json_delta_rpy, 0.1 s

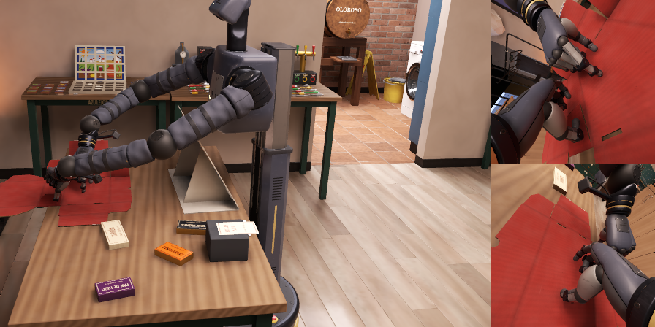R 564 -91 16, 1 0 -100, 39 92 0, 46, tips 14 5 123, 15 88 124, 6 44 74, -10 40 66, -21 39 59. L 674 -39 15, 36 -28 -89, 11 96 -26, 30, tips 15 -16 107, 16 -78 108, 6 -44 74, -10 -41 66, -21 -39 60. Base. Camera 678 1772 790, -34 -87 -35, -94 34 5

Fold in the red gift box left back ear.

{"right": {"grip": 0.49}}
